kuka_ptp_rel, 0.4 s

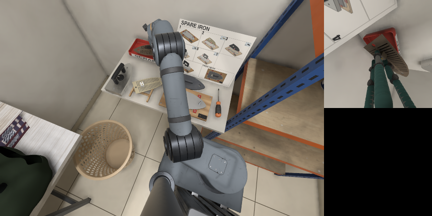R joints -81 50 57 66 -22 25 107, 653 468 123, 56 22 -80, -75 -29 -60, 26. Torso joints 799. Base. Camera -6 189 759, 37 15 -92, 36 -93 0

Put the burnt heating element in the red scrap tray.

PTP_REL {A1 12.77, A2 -21.79, A3 15.85, A4 -26.96, A5 -21.38, A6 24.88, A7 23.83}
GRIP(14.7)
